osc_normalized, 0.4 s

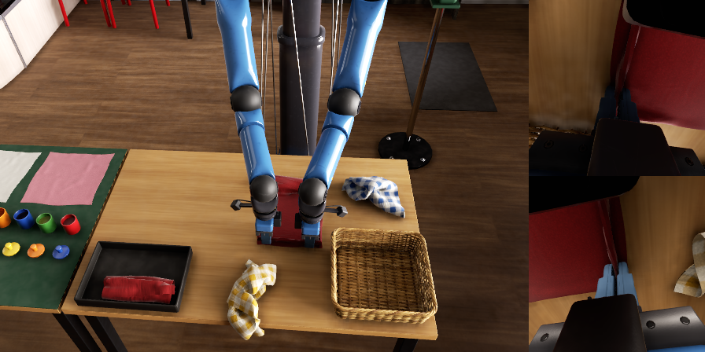R 621 -65 14, 0 0 -100, 100 0 0, 7. L 624 66 14, 1 0 -100, -100 0 -1, 9. Base. Camera 1458 51 1156, -69 -9 -72, -10 99 -3

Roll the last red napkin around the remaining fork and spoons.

[-0.021, 0.000, 0.069, 0.000, 0.000, 0.000, 0.93, -0.031, -0.003, 0.065, 0.000, 0.000, 0.000, 0.82, 0.000, 0.000, 0.000]
